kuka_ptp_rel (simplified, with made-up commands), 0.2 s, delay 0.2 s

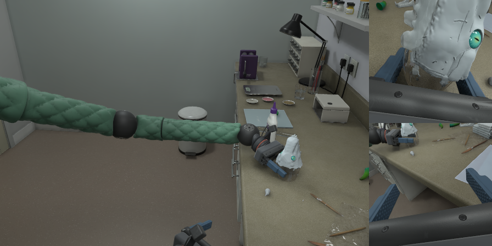R joints 61 9 -75 81 -109 16 -12, 849 348 80, 33 92 -21, 94 -34 0, 110. L joints 32 55 -15 57 123 -46 105, 919 796 35, 88 -40 -26, -42 -91 0, 75. Torso joints 578. Camera 1028 -188 650, -43 80 -43, 88 47 0

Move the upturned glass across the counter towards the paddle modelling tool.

L: PTP_REL {A1 0.02, A2 0.27, A3 -0.03, A4 0.40, A5 -0.12, A6 0.08, A7 0.49}
L: GRIP(65.1)
